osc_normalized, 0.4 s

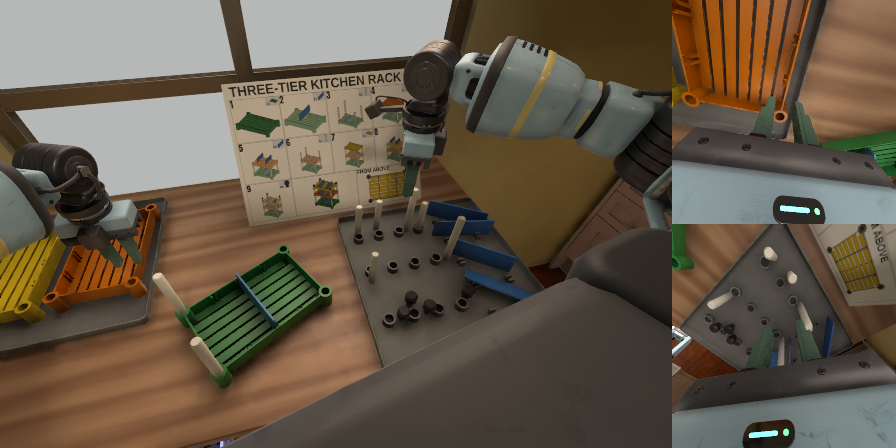R 486 -359 171, -1 1 -100, 80 -59 -1, 32. L 611 184 74, 0 0 -100, -18 -98 0, 24. Base. Camera 107 -33 544, 64 -29 -71, -41 -91 0

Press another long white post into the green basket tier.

[0.074, -0.205, -0.034, -0.001, -0.007, 0.077, 0.42, 0.000, 0.000, 0.000, 0.000, 0.000, 0.000, 0.56, 0.000, 0.000, 0.000]
